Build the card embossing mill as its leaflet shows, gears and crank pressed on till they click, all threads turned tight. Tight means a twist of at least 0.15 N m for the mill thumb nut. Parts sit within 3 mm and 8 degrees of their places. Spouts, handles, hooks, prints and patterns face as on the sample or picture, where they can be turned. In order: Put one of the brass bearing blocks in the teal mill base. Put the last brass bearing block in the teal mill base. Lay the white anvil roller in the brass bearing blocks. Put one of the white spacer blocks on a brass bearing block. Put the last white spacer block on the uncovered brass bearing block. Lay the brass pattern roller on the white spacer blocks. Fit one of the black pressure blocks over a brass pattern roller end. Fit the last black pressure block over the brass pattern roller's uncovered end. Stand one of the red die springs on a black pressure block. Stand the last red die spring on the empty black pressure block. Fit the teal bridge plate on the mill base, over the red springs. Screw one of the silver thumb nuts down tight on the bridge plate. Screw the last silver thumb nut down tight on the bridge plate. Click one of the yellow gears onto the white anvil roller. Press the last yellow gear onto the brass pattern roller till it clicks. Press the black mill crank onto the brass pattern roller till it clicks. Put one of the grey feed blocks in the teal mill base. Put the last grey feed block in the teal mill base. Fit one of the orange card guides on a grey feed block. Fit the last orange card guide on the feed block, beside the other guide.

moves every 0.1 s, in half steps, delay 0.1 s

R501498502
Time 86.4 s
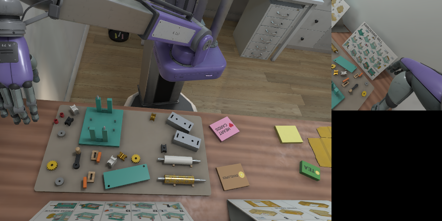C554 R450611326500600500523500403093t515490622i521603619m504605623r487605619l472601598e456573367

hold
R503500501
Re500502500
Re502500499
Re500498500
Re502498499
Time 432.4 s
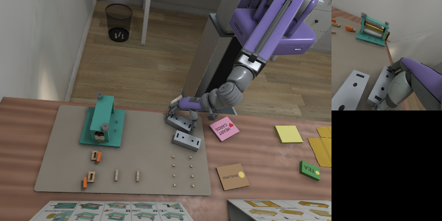C554 R553684366490598481413501549093t515492622i521602620m504600623r488594619l472593602e597628385

R499458498
R485432496500508500500
R466422494500518500500
R434438487500534500500
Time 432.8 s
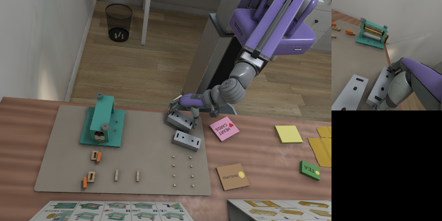C554 R551675365489598481415501552093t515492622i521601620m503599623r488594619l472593602e594618382

R409468482501550502500
R392488479501558502500
R392496479501558502500
R390502480500560500500
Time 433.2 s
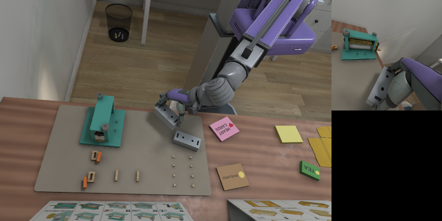C554 R532668362483598487438500579093t515492622i521601620m503599623r488594619l472593602e572616366

R392504479500558500500
R391508481500558500500t501552495m501481500
R394512482501556502500
R401516483501552502500
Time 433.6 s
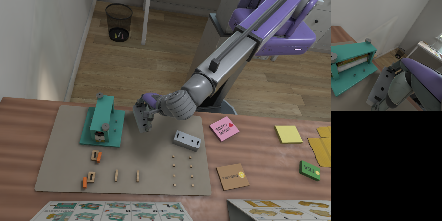C554 R509670358480598495476500597093t514492622i521601620m503599623r488594619l472593602e542618351

R414520484500544500500
R438524492500526500500
R466526499
R488516503
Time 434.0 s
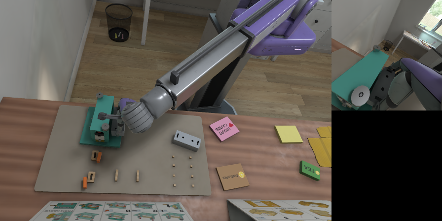C554 R493675355479598501502500600093t514492622i521601620m504600623r488594619l472593602e525622344

R498502501
hold
Rt503551496
hold
R503496501500502500500
R503496501499502503500
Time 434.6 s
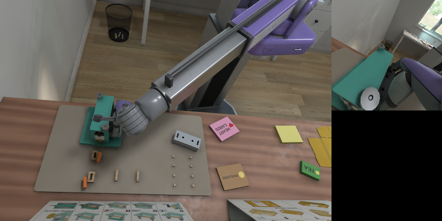C554 R492677355479598501502500600093t514491622i521601620m504599623r488594619l472593602e523624344

R505496502497504508500
R506498504497504508500
R504504503
R501508502
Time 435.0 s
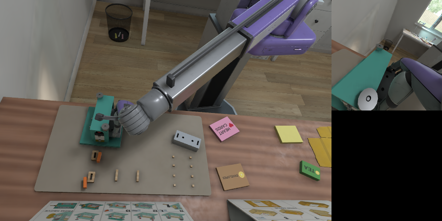C554 R492677356475597500504501600093t514491622i521601620m504599623r488594619l472593602e525625345

R503508501
R503508501
R503508501
R502508499
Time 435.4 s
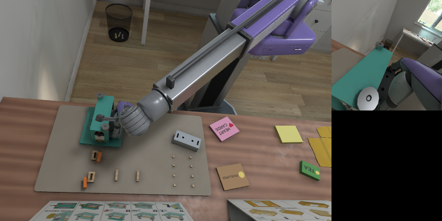C554 R492680356475597500504501600093t514491622i521601620m504599623r488594619l472593602e525627345

hold
Rt504551496
R501496502
hold
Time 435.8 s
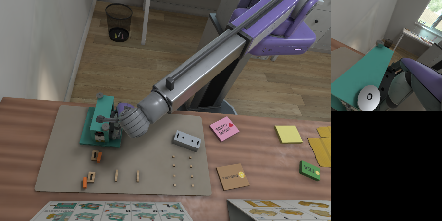C554 R492680356475597500504501600093t514491622i521601620m504599623r488594619l472593602e525628345

hold
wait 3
R503498501t502528502i499483504m500489501
Rt500503500i500499500m500499500
Rt500499500i500501500m500501500r500501500l500501500
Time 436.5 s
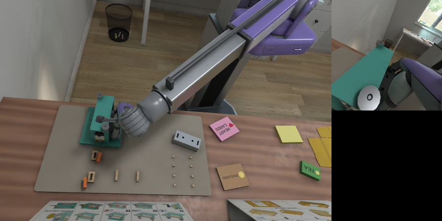C554 R492680356475597500504501600093t515490622i521602620m504600623r488594619l472593602e525628345

Rm500501500l500501499
Rt500500499i500501500m500501500r500502500l500502499
Rt500500499m500501500r500502500l500502499
Rt500497497i500504498m500504500r500505500l500505498
Rt502492495i500509494m500511496r500508500l500511494
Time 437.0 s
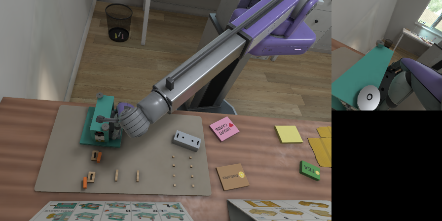C554 R492680356475597500504501600093t514488621i521604619m504602623r488596619l472595601e525628345

Rt498492496i500510494r500514497l501511494
Rt499495498i500505497m500508496r500514495l501509494
Rt500499500l500507495
Rt501502501l499504497
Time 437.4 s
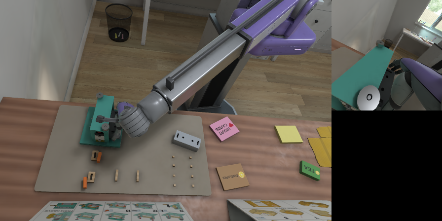C554 R492680356475597500504501600093t514480617i521613614m503612619r488609617l472606595e525627345

R504490500i500499500l499502499
R511472499500498500500l500499501
R532464498500486500500
R564476494500466500500
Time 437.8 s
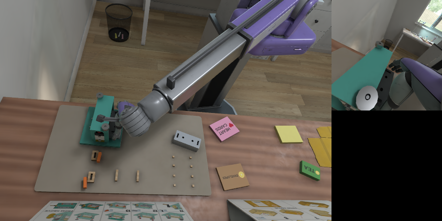C554 R493678355475597500504501600093t515482618i521611614m503613619r488613614l471610593e526625345

R589490491500450500500
R603496488502444499500
R607498486502442499500
R607498486500440500500
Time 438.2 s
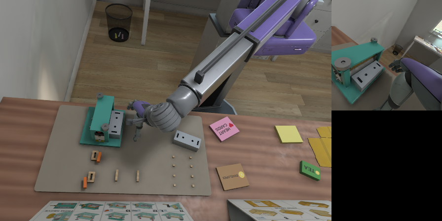C554 R512675353477597492468500595093t515482618i521611614m503613619r488614614l472609593e555622351

R608500488500440500500
R606498489502440499500
R605498487502440499500
R604498485500440500500
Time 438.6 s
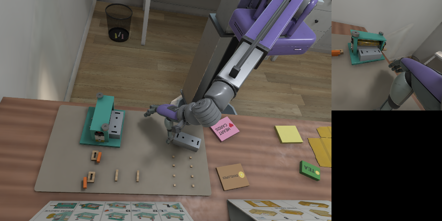C554 R534675350483597484431500572093t515482618i521611614m503613619r488614614l472609593e581622362

R602500486499442498500
R596500487501446497500
R575506490502458499500
R546520493500474500500
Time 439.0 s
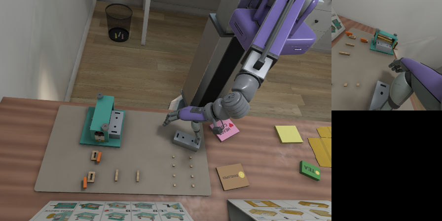C554 R555675347490597480408499539093t515482618i521611614m503613619r488614614l472609593e599622371

R519526498499490498500
R504516500
R500504500499500498500
hold
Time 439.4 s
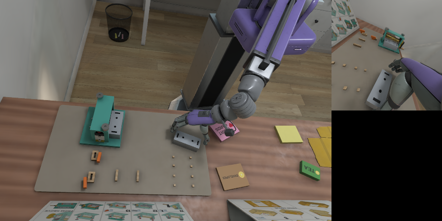C554 R559679346492597479405500532093t515482618i521611614m503613619r488614614l472609593e601624373

hold
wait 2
R498500501
hold
hold
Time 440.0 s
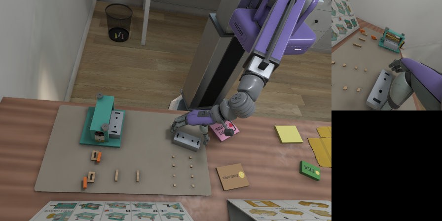C554 R558679346493597479405500532093t515482618i521611614m503613619r488614614l472609593e601624373

hold
R501510502
R499520503500498500500
R499524503
R498520501
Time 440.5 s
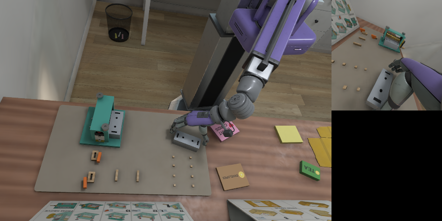C554 R558682346493597479405500531093t515482618i521611614m503613619r488614614l472609593e600627373

R500512500
hold
hold
hold
Rt500503502i500497502m501496502r500498502l500492506
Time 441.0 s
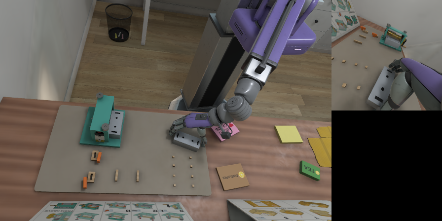C554 R558684346493597479405500531093t515482618i521611614m503613619r488614614l472609593e600628373

Rt500507504i500494504m501492504r500495504l500491506
Rt500510504i500491505m500489504r500491505
Rt500510503i500490505m500489503r500489503l500496502
Rt500505501i500495502m500496501l500498501
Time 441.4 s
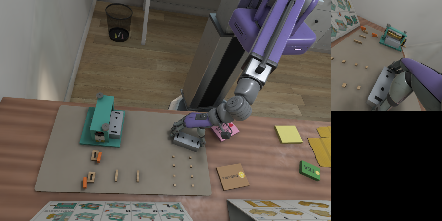C554 R558684346493597479405500531093t514489621i521604619m504603623r488605619l472600599e600628373

Rt501494497i500501500m500497500
Rt501505500i500496501m500498500r500496500
Rt501526503i499487504m500491501l500498501
Rt502546501i499476505m500486501
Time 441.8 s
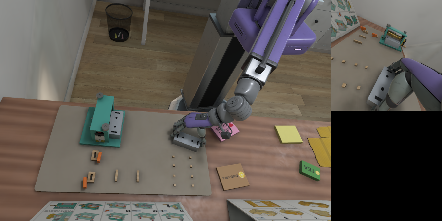C554 R558684346493597479405500531093t515490621i521602619m504600623r488599619l472598600e600628373

Rt502550498i499474504m500484501
Rt503552496i499470504m500479499r499499500l500498501
Rt502554495r499495500l500496502
hold
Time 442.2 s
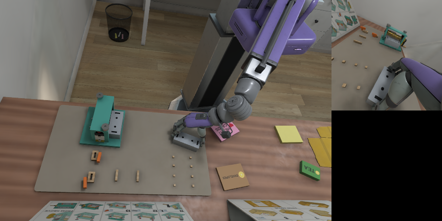C554 R558684346493597478405500531093t516492622i521602620m504599623r487597619l472596601e600628373

Rr500496500
hold
R500496500
R500484500
R500474500
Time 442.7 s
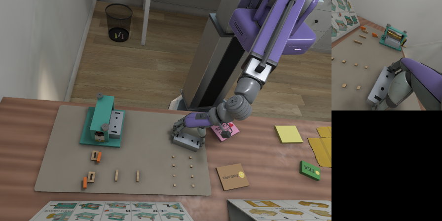C554 R558684346494597478405501531093t515492622i521602620m503599623r487593619l472593603e600628373

R500472500
R501478502
R501488502
hold
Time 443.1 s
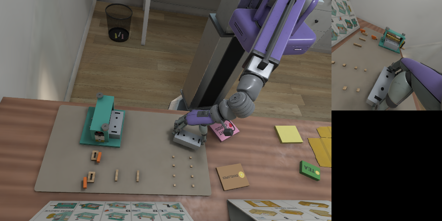C554 R558679346493597479405500531093t515492622i521602620m503600623r487593619l472593603e601624373

R500498500
hold
B499496500
B498486500
Rt501553495i500469504 B495471500
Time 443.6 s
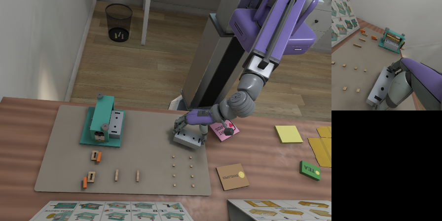C554 R558679346493597479405500531093t515492622i521601620m503600623r487593619l472593603e600624373

B493457500
B491448500
B491444499
B491446499
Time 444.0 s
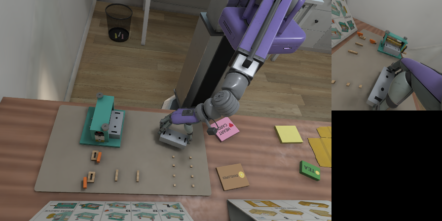C554 R542679345493597479405500531093t513491622i522601620m504599623r487593619l472593603e584624372

B492453500
B494464500
Rt504553495i498471503 B497480500
hold
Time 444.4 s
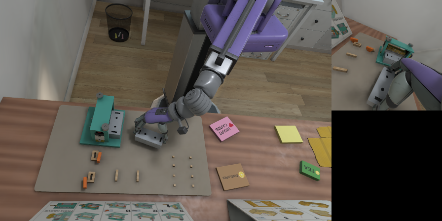C554 R521679344493597479405500531093t513491622i522600620m504599623r487593619l472593603e564624371

hold
hold
hold
Rt505553495
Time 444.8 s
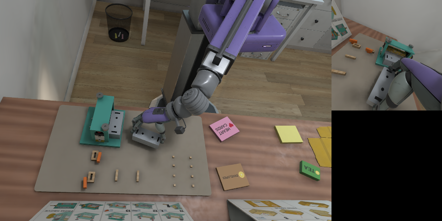C554 R520679344493597479405500531093t514491622i521601620m503599623r487593619l472593603e562624371

hold
hold
R501474502
R500448500
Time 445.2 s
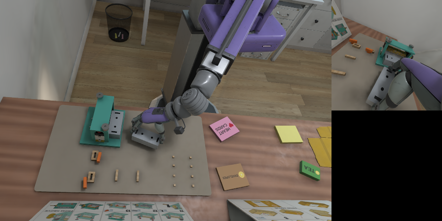C554 R520679344493597479405500531093t515491622i521601620m503599623r487593619l472593603e562623371

R500416500
R500398500
R501382502t502552496m501479500
R496378502500498500500
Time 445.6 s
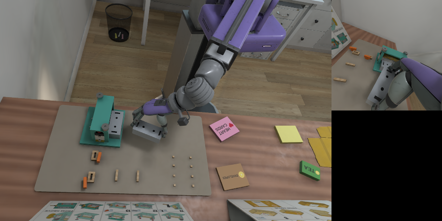C554 R520664344493597479405500531093t515491622i521601620m503599623r487593619l472593603e562612371

R479384502500482500500
R458398500500464500500
R443420506498450501500
R436442511498442501500
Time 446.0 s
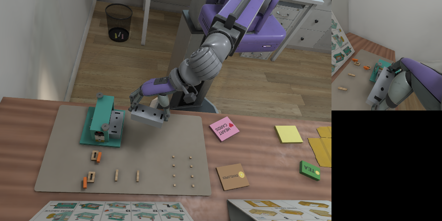C554 R515640344496598478402500519093t515491622i521601620m503599623r487593619l472593603e558593375

R437458517498438501500
R437466522498436501500
R439474521498436501500
R437482517501438502500
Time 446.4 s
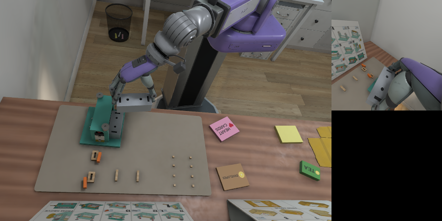C554 R503631347506597478403501476093t515491622i521601620m503599623r487593619l472593603e543585387

R434490516501436502500
R435498513498436501500
R435506513498436501500
R435514513500438500500t501551496m501479500
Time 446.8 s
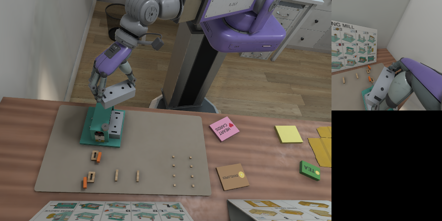C554 R488629350516597484427500431093t515491622i521601620m503599623r487593619l472593603e516583395

R435522513500438500500
R435528512500438500500
R437536513500438500500
R439548512500438500500
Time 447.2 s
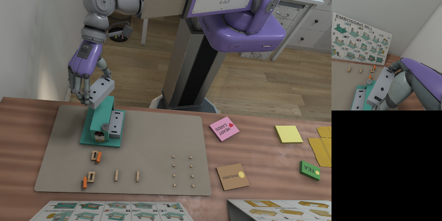C554 R475634353521597492464500407093t514491622i521601620m504599623r487593619l472593603e490588396

R449572509500448500500
R463594507500462500500
R482610504500480500500
R499612503
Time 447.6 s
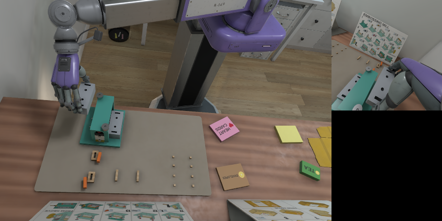C554 R466648355523597499496500400093t514491622i521601620m504599623r487593619l472593603e474599395

R512600501501500502500
R515584499
R515564499
R513548500
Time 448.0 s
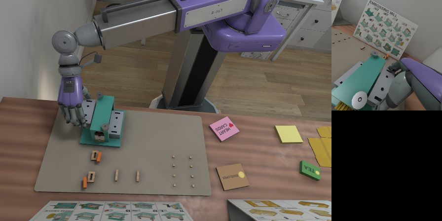C554 R467672355523597500498500400093t514491622i521601620m504599623r487593619l472593603e475621394

R509522500
hold
hold
hold
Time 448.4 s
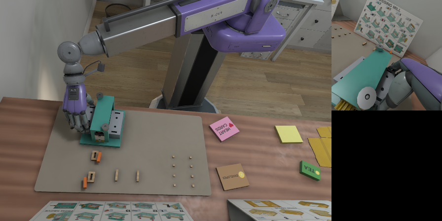C554 R468676355523597500498500400093t514491622i521601620m504599623r487593619l472593603e476623394

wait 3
R503496501
Rt503550496i499469503
hold
hold
R504498498
R505502496500500496500
R503506496
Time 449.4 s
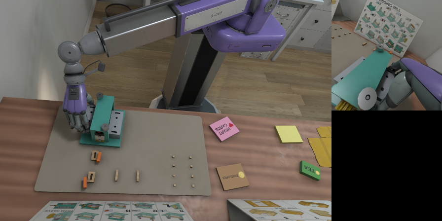C554 R468677355524597500498500400093t514491622i521601620m504599623r487593619l472593603e476624394

R502508499501502497500
R503508501
R503508501500500500500
R502508499
